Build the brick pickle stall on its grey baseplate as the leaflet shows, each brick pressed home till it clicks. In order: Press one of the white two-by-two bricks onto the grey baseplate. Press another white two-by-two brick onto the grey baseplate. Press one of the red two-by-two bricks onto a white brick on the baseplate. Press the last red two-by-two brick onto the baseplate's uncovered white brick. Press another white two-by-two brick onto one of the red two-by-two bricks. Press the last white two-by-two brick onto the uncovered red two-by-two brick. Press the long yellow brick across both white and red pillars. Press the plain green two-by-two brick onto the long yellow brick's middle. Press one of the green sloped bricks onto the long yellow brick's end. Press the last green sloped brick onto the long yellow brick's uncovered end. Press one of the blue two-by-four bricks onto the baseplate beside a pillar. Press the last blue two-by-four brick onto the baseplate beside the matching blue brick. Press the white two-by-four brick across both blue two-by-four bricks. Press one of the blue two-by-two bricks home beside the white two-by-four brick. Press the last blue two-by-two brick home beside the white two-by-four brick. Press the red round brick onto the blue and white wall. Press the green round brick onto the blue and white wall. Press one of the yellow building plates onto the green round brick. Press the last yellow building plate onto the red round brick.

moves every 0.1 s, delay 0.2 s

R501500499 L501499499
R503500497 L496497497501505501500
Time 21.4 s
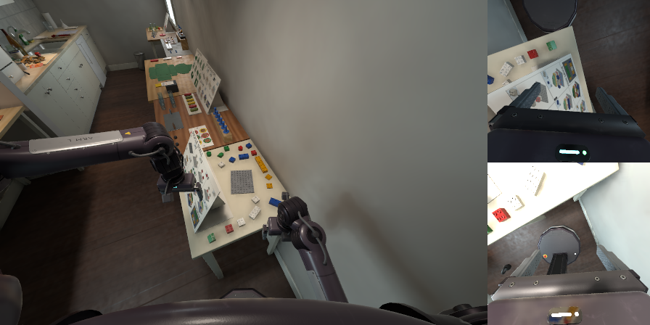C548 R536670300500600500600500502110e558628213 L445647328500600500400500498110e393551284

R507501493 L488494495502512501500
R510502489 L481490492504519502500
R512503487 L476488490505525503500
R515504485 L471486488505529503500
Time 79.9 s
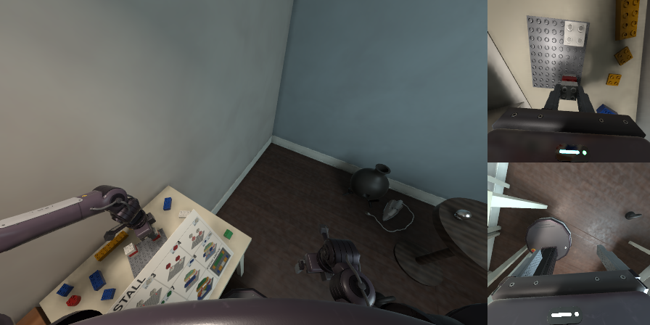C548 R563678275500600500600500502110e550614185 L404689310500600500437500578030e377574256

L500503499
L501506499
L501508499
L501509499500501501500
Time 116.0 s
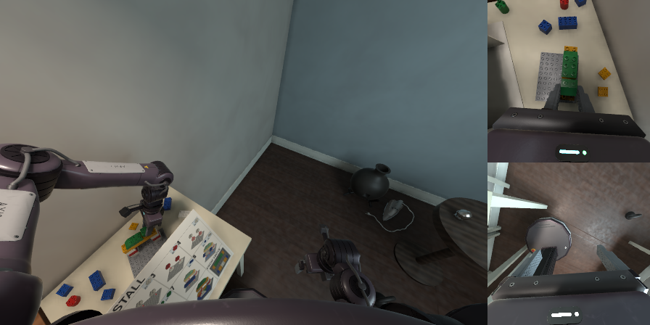C548 R563678274500600500600500502110e550614185 L402678309461587469438500579031e402562291

L501499499
hold
L502499499
L503499499
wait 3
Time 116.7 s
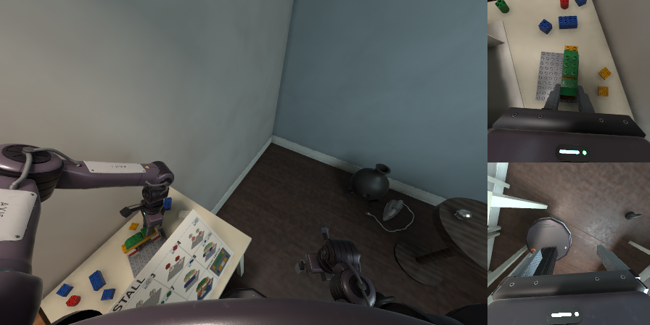C548 R563678274500600500600500502110e550614185 L402678309461587469438500579031e402562291

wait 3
L498500497
L496500496
L497501496
L499501498
L500502499
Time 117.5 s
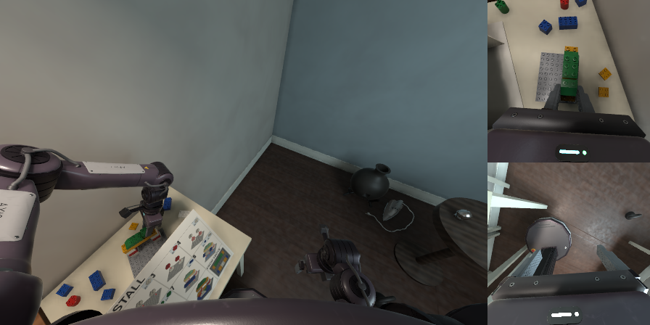C548 R563678274500600500600500502110e550614185 L402678308461587469438500579031e402562290

L501503499
L501506499
L501509499e501511499
L501508499501500499500
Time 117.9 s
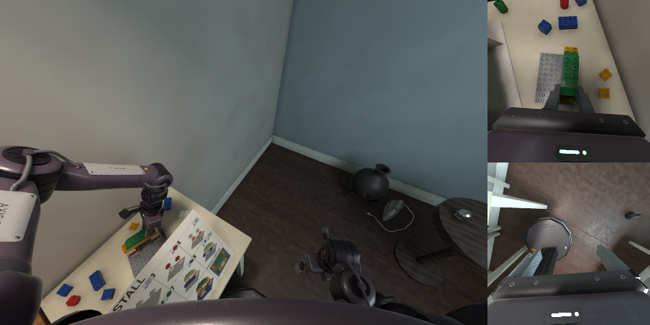C548 R563678274500600500600500502110e550614185 L401680308461587469438500579031e402563291

hold
hold
L501503499
L501500499500500500514
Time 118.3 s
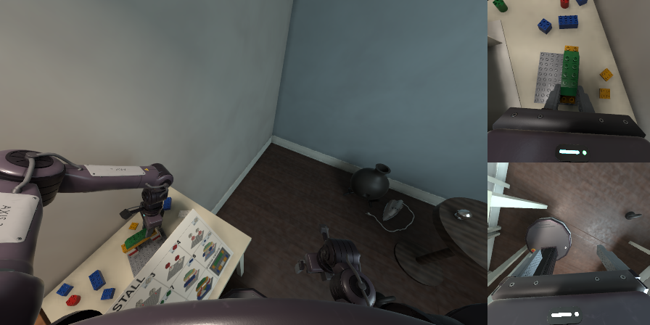C548 R563678275500600500600500502110e549614186 L401681309460587469438500579031e401565291

hold
hold
hold
L500497499
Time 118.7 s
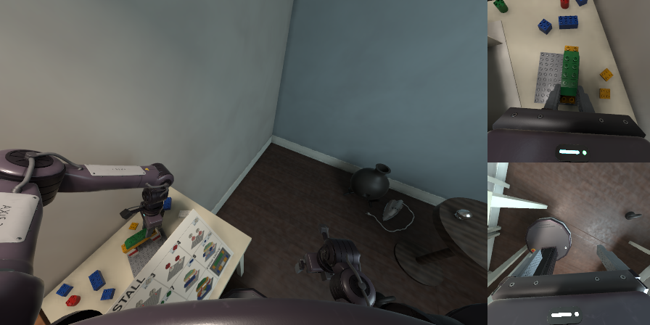C548 R563677274500600500600500502110e550614185 L401680308460586469438500579036e402565290

L500491499501500499500
L501485500501499499500
L502483506503494496500
L503484514506488493500
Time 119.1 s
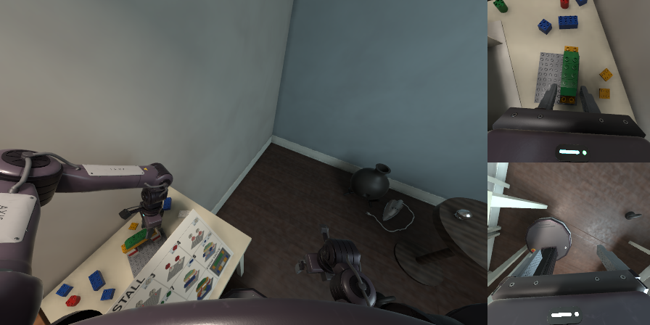C548 R563677274500600500600500502110e550614185 L401679308461587469438500579045e400564289

L503490521510483491500
L504498527512479490500
L503507532515476489500
L503514537518474489500
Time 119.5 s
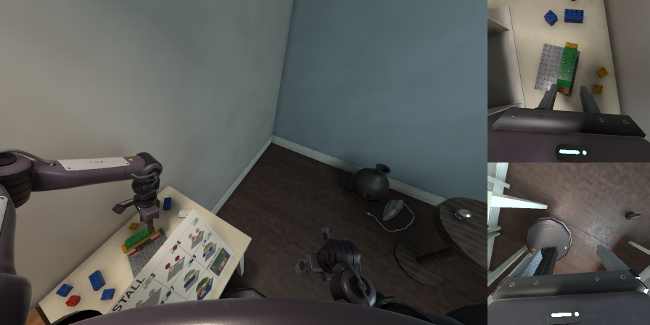C548 R563677274500600500600500502110e550614185 L402673314474593472426500567045e394560285

L502520539520472491500e492513490
L502523540521472493500e495515491
L501525540522472495500e497520493
L500525538522473498500
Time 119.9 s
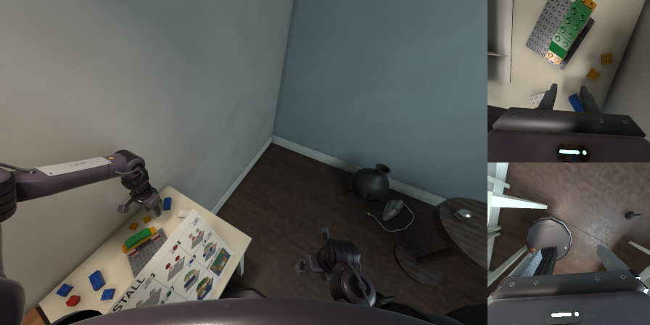C548 R563678274500600500600500502110e550614185 L403681332498600495404500528045e389566279

L500520530518478500500
L500514521514484500500
L500509514510489501500
L501506509507493501500
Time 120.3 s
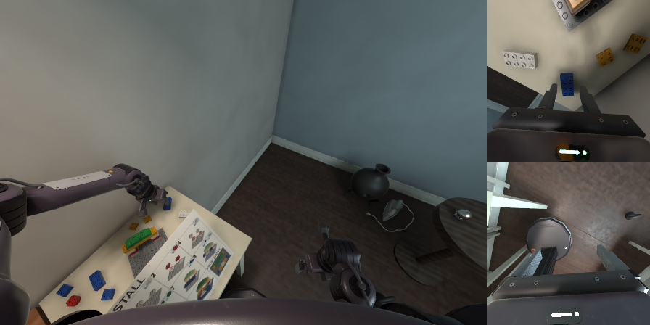C548 R563678274500600500600500502110e550614185 L403690346499598521400500495045e389572277

L501503504
L501500500501499500500
L501499499
hold
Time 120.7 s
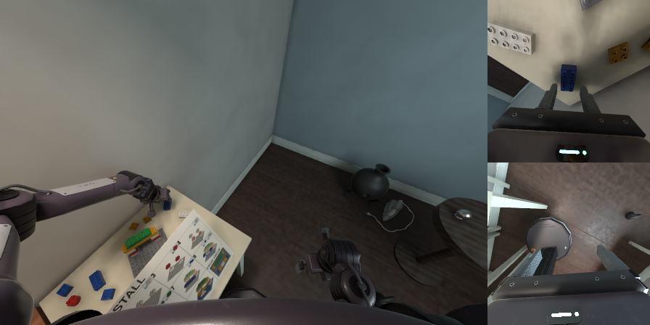C548 R563678274500600500600500502110e550614185 L402693351495595530402501483045e390576276

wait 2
L503508498
L504516498
L503516499
L502511499
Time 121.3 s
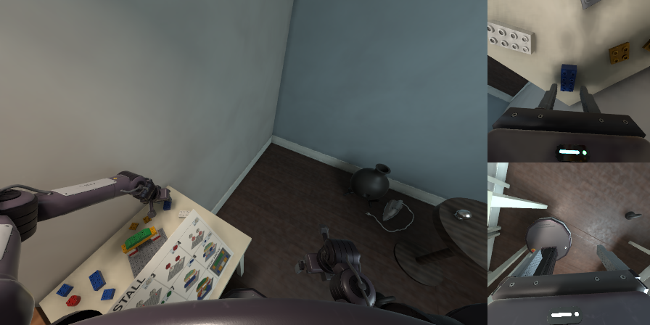C548 R563678274500600500600500502110e550614185 L402695351495595530402500482045e391577277

L501507499
L500504499500500501475
hold
hold
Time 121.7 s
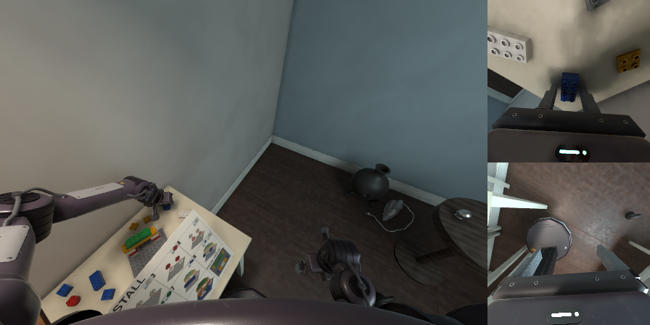C548 R563678274500600500600500502110e550614185 L403701351495595530402500483045e394581278

hold
hold
hold
L501497499
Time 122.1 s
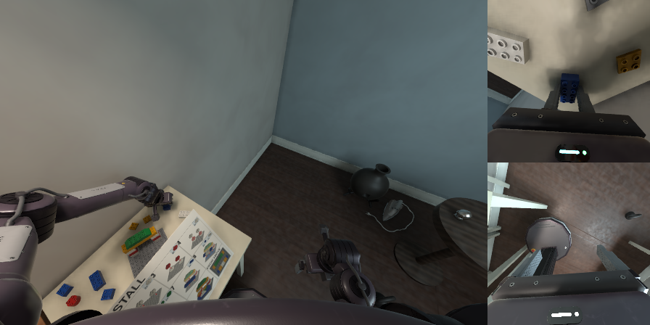C548 R563678274500600500600500502110e550614185 L403701351494595530402500483031e394581278

L502491499
L501483498501501500500e493488499
L500475491500504500500
L500469483500509500500
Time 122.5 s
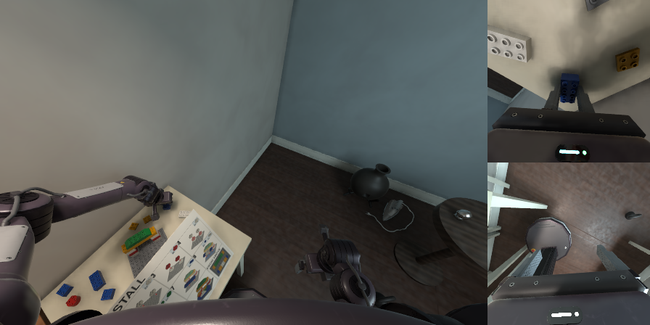C548 R563678274500600500600500502110e550614185 L403698351495595531401500483030e392578277

L499465475500512500500
L498463468500515500500
L497464461500517500500
L498466456499519500500
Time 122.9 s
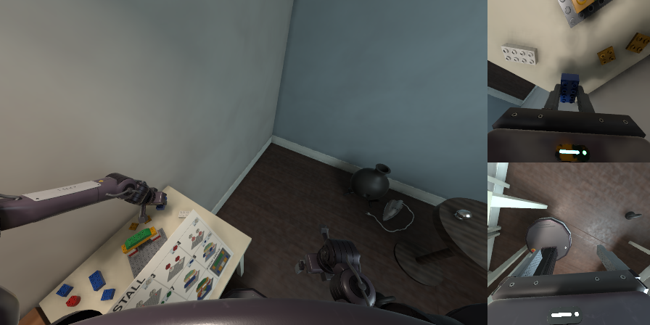C548 R563678274500600500600500502110e550614185 L402685343499595531400500497030e384570270

L498470452499520500500
L498473449500520499500
L497478447500521499500
L497484446500521500500
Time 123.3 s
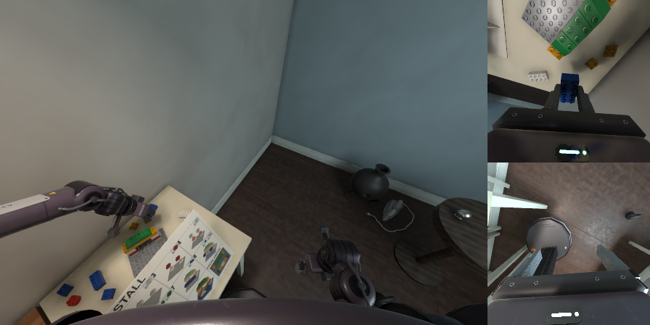C548 R563678274500600500600500502110e550614185 L401670321509595530404500529030e371560243

L497495446499520500500
L497506449499520500500e503495462
L498520457500520500500e503498478
L499531466500519500500
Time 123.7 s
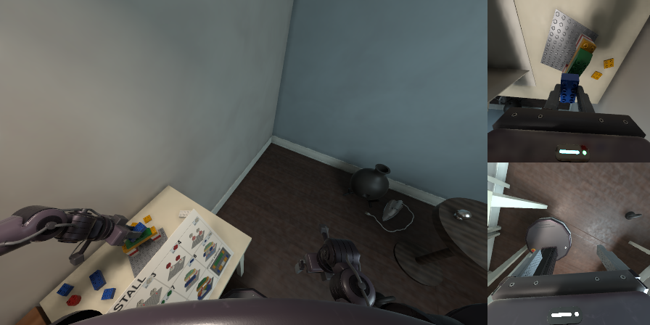C548 R563678275500600500600500502110e550614186 L399666301517595526416500554030e370557227

L498542475500516500500
L499549483500511500500
L500543490500507500500
L501532495500505501500
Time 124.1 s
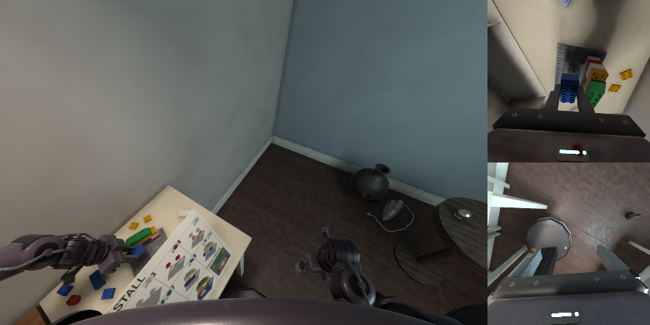C548 R563677275500600500600500502110e550614186 L398685287524595520434500575030e370558229

L501522497
L501515497
L501507498
hold
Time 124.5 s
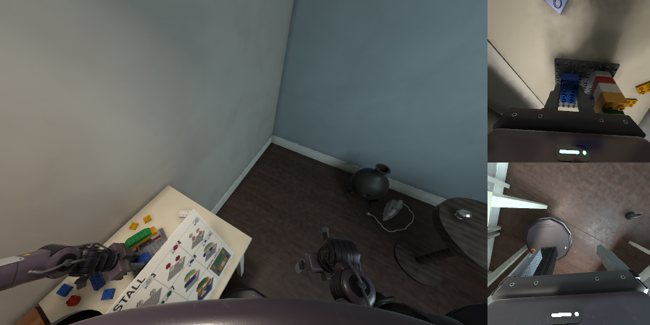C548 R563677275500600500600500502110e550614186 L398696285524595519438500578030e371563238

hold
L501499500
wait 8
L500501499
L500502499
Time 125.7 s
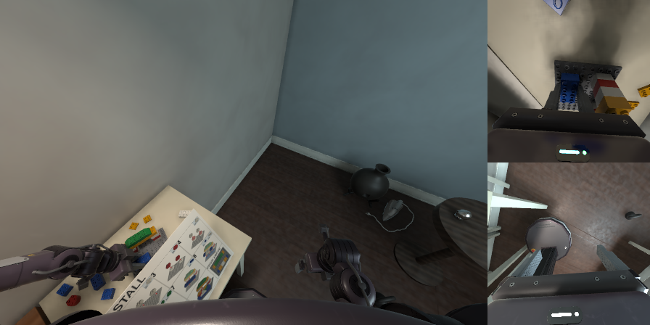C548 R563677275500600500600500502110e550614186 L398697285524595519438500578030e371563239

L500503499
L500504499
L501507499
L501509498e502509505
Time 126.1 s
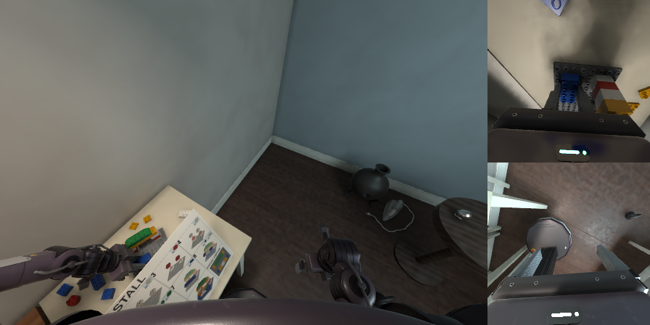C548 R563677275500600500600500502110e550614186 L398698285524595519438500578030e371564240

L501510498e502510505
Le502508506
hold
L500506499
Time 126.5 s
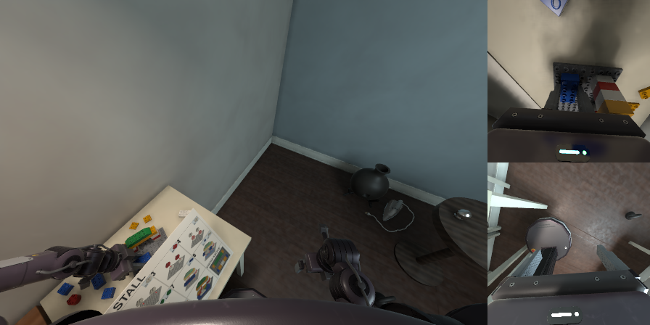C548 R563678275500600500600500502110e549614187 L397700286524595520438499578030e371566241

hold
L500503499
L500501499500501500515
L500500499
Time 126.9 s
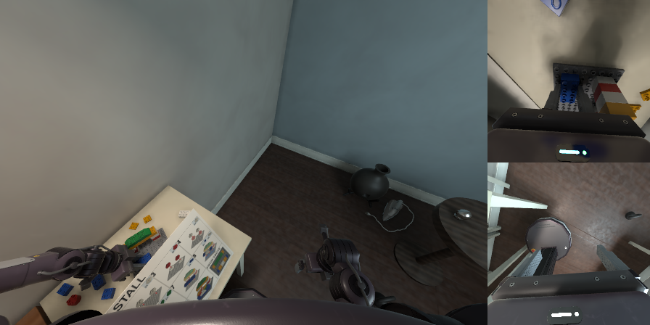C548 R563678275500600500600500502110e550614187 L397700286524595520438500578030e371566241

hold
hold
hold
hold
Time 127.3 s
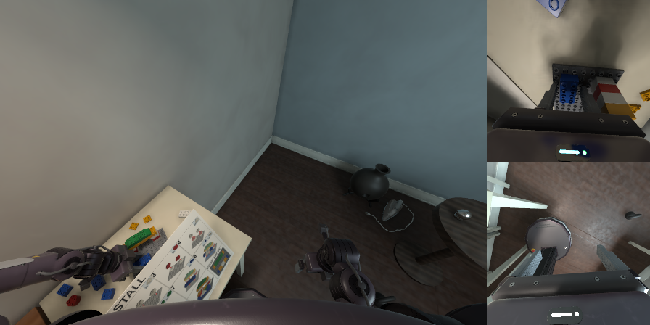C548 R563678275500600500600500502110e550614186 L398700285524595519438500579045e372565240

L501497499
L501488500
L501477500499498501500
L499469499499492501500
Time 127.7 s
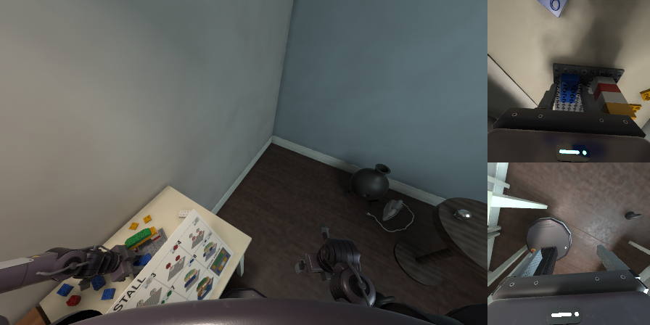C548 R563678275500600500600500502110e550614186 L398699285525595519438500579045e371565240

L497463498500484500500
L493459496500477500500
L488458495500473500500
L480465492500468500500e506484458
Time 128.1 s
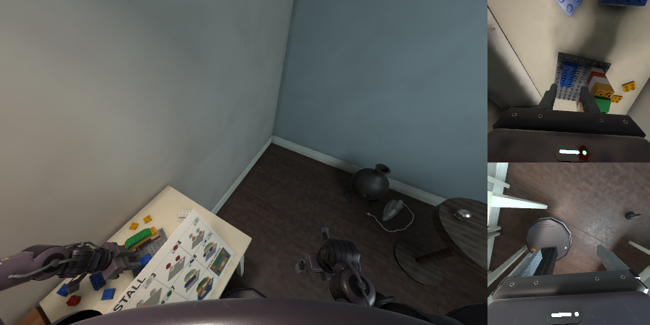C548 R563678275500600500600500502110e550614186 L397685285520595523425500567045e370558229

L472476490500464500500e508489463
L467491487501462499500e507494475
L464503484500462499500e505498484
L462514484500463500500
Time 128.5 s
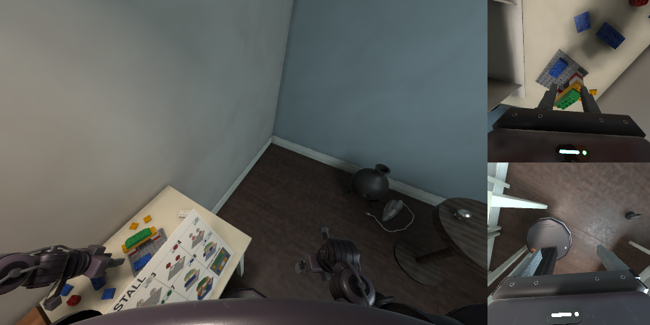C548 R563678275500600500600500502110e550614186 L386671282507595530402500522045e372550212

L463523485500463501500
L467530485500463501500e493507524
L471533486500464500500e492508536
L478529489500470500500e494510535
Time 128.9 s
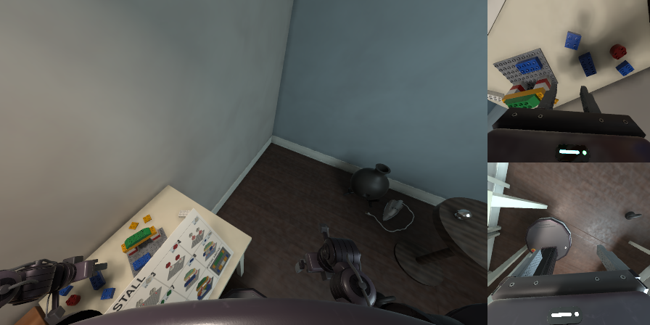C548 R563677275500600500600500502110e550614186 L370679275489595529406500465045e373551210

L486521492501478501500e496511525
L492514494501485501500e498509517
L495509495500491500500e499507512
L498504497500495500500e499503506
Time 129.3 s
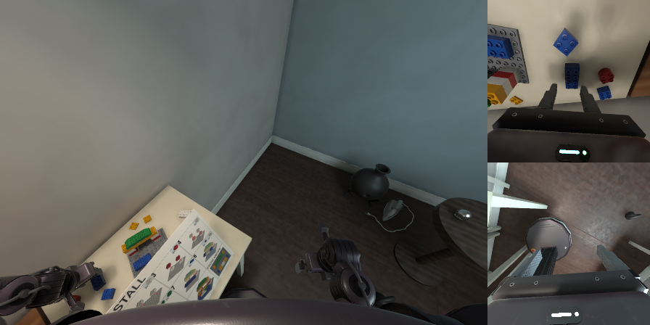C548 R563678275500600500600500502110e550614186 L361691270478595522428500431045e371555222

Le500501503
hold
hold
hold
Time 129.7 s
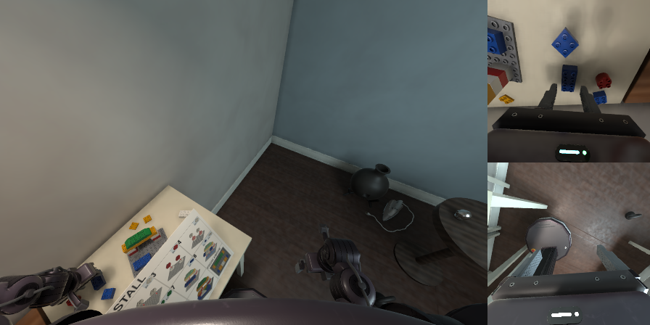C548 R563678275500600500600500502110e550614186 L359693270477595521433500426045e370557226

L501501499496500496500
L501502499492500491500
L501502500489500487500
L501502500486500485500
L501503499484500483500
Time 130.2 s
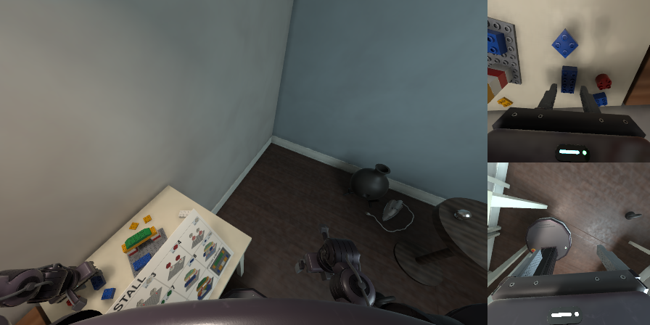C548 R563678275500600500600500502110e550614186 L359694270483597515433500426045e370557227

L501502500483500481500
L501500500485500484500
L502499500489500489500
L502500499493500492500
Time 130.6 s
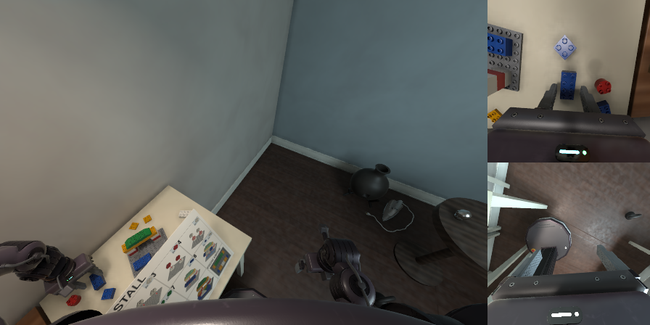C548 R563678275500600500600500502110e550614186 L359696270509599492433500426045e371563238

L501501498495499495500
L501505498
L501510499
L501510499500501500500
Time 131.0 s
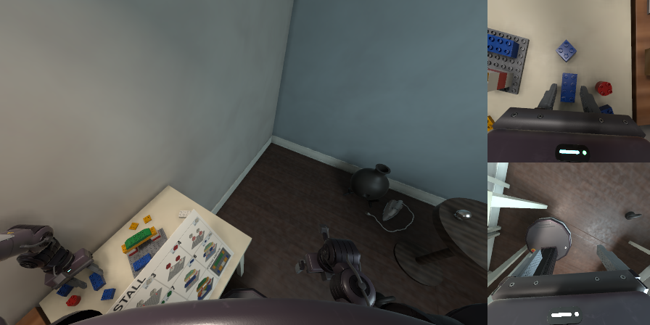C548 R563678275500600500600500502110e550614186 L360696270523595480433500425045e373568247

L501507500
L501505499
L501503500500500500475
L501501500
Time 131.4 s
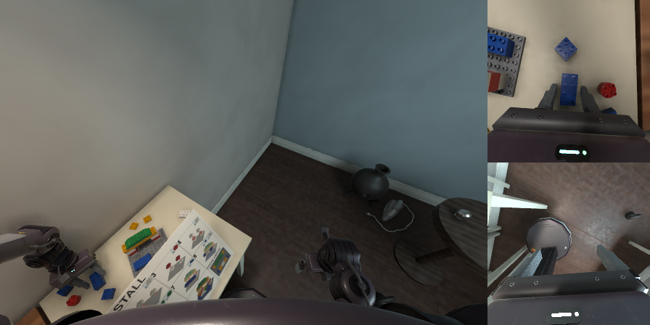C548 R563678275500600500600500502110e550614186 L360700270523595479433500426045e375572250

hold
hold
hold
hold
